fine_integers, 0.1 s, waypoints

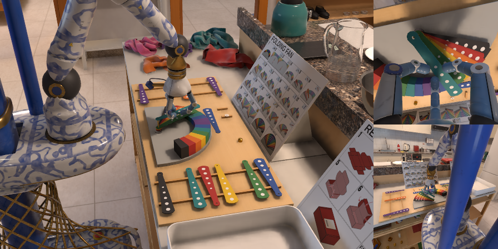R 415 28 871, -1 6 -100, 65 76 3, 25, tips 0 -21 132, 20 10 132, -16 7 132. Base. Camera 216 -1170 1573, 16 84 -52, 98 -20 -2
41473,2786,87126,-10741,-29182,-757,2514,0,-2069,13162,2050,1042,13239,-1641,748,13170,0,0,0

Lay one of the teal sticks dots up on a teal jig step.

41458,2818,86751,-10715,-29114,-649,1123,0,-1907,13068,1489,841,12988,-1296,756,12996,16,-12,2
